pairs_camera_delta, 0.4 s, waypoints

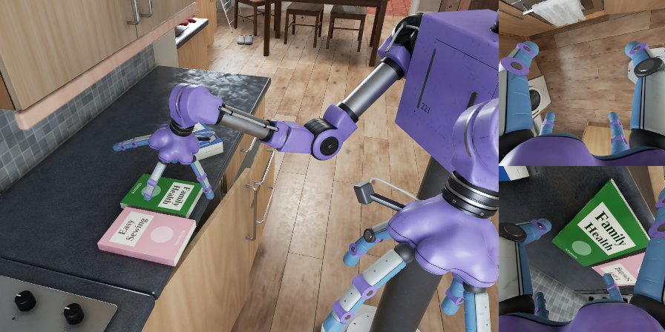R -247 27 1077, -40 67 62, -25 57 -78, 153, tips 0 -86 179, 146 0 157, 0 86 179, -146 0 157. L 204 201 517, -27 87 42, -36 -49 79, 195, tips 0 110 179, 110 0 179, 0 -110 179, -110 0 179. Camera 740, 0 -81 -59

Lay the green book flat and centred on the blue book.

R: position x=+0 y=+4 z=+3 rotation rx=-0.6 ry=+1.5 rz=-2.0 grip=+1 thumb thumb_x=+0 thumb_y=+0 thumb_z=+0 index index_x=-1 index_y=+0 index_z=+1 middle middle_x=+0 middle_y=+0 middle_z=+0 ring ring_x=+0 ring_y=+0 ring_z=+0 | L: position x=+0 y=+0 z=+0
